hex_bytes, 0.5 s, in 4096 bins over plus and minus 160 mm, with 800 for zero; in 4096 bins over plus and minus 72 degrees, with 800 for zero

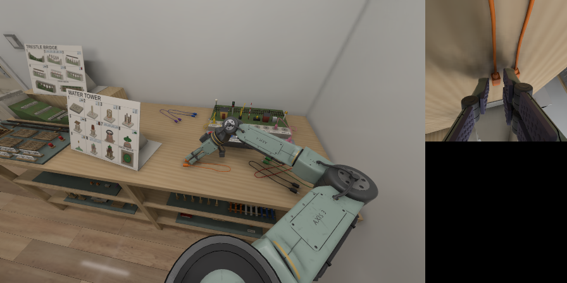R -97 504 436, -73 68 -6, -17 -26 -95, 18. Base. Camera 533, 0 68 73, 100 0 0

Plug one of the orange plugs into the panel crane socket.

7D47F385F7FD7FA800FFC800800800
